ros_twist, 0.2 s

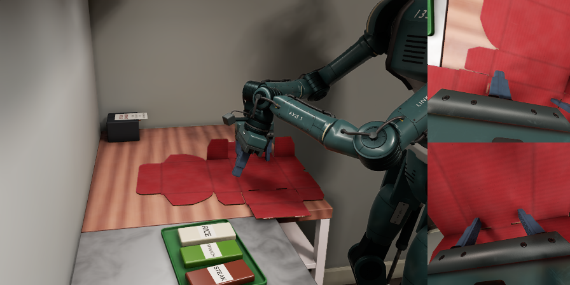R 480 -145 15, 0 0 -100, 100 9 0, 80. L 548 46 53, 36 3 -93, 11 -99 1, 0. Base. Camera 655 1067 508, -4 -94 -34, -100 4 0

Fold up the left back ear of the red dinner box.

right_twist: {linear: {x: 0.000, y: 0.000, z: 0.000}, angular: {x: 0.00, y: 0.00, z: 0.00}}
right_gripper: {position: 0.080}
left_twist: {linear: {x: 0.008, y: -0.057, z: -0.116}, angular: {x: 0.00, y: 0.00, z: 0.00}}
left_gripper: {position: 0.000}
cmd_vel: {linear: {x: 0.000, y: 0.000}, angular: {z: 0.00}}
